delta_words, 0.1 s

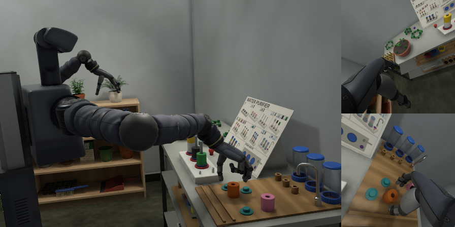R 192 425 951, 0 100 0, 100 0 -9, 64, tips 15 7 125, 24 86 126, 6 86 126, -10 40 66, -21 39 59. L -354 189 1619, 0 100 0, -93 0 -38, 96, tips 15 12 123, 21 -106 124, 4 -106 125, -13 -107 122, -28 -104 102. Base. Camera 502, -1 20 98, 100 5 0

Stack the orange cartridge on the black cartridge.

R down 1 tipaway 0 close 5t500504500i500495500m500495500r500500500l500500499 L right 0 B500500500
